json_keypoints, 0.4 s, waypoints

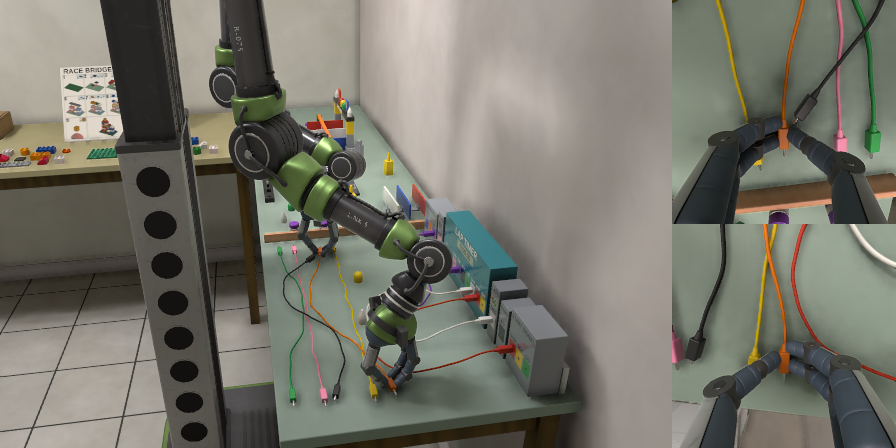R 281 -422 796, 0 0 -100, 97 25 0, 5, tips 0 -11 145, 12 11 146, -12 11 146. L 222 77 797, 0 0 -100, -97 25 0, 5, tips 0 12 145, 12 -10 146, -12 -11 146. Base. Camera 70 -1223 1508, 13 89 -44, 99 -16 -2
{"right": {"points": [281.3, -422.4, 916.4, 269.2, -425.1, 796.4, 293.3, -418.8, 796.4], "thumb": [0.0, -11.4, 144.8], "index": [11.5, 10.5, 146.2], "middle": [-11.5, 10.8, 146.3]}, "left": {"points": [222.3, 77.2, 916.6, 210.2, 80.2, 796.6, 234.3, 73.9, 796.6], "thumb": [0.0, 11.6, 144.6], "index": [11.5, -10.3, 146.5], "middle": [-11.5, -10.7, 146.4]}, "base": [0.0, 0.0, 0.000]}

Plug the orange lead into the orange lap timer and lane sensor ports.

{"right": {"points": [287.8, -397.3, 960.5, 278.1, -399.8, 840.5, 297.1, -393.6, 840.5], "thumb": [0.0, -4.1, 142.2], "index": [11.5, 5.7, 144.3], "middle": [-11.5, 4.2, 144.6]}, "left": {"points": [219.9, 87.2, 960.2, 220.2, 84.0, 839.8, 239.2, 78.2, 841.7], "thumb": [0.0, 4.6, 142.6], "index": [11.5, -4.3, 144.5], "middle": [-11.5, -4.7, 144.4]}, "base": [-0.1, 0.0, 0.000]}
